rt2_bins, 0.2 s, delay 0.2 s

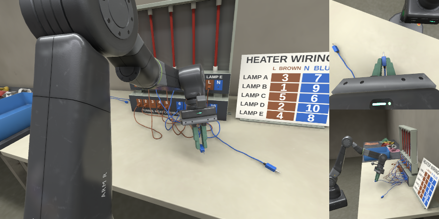R 460 -245 81, -42 -7 -91, -16 99 0, 12. Base. Camera 45 -176 430, 89 8 -45, 5 -99 -9

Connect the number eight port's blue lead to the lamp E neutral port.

0 145 121 139 128 128 190 255 128 128 128
